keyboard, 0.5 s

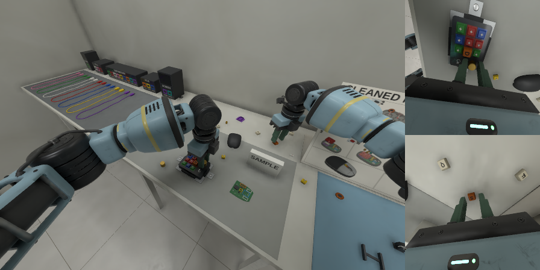R 321 429 439, -1 100 0, 95 1 32, 29. L 5 417 311, 0 100 0, 54 0 84, 23. Base. Head 0 43. Camera 457, 0 68 73, 100 0 0

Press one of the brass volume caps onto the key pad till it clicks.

R> f19 s1 q1 L> d4 r14 s1
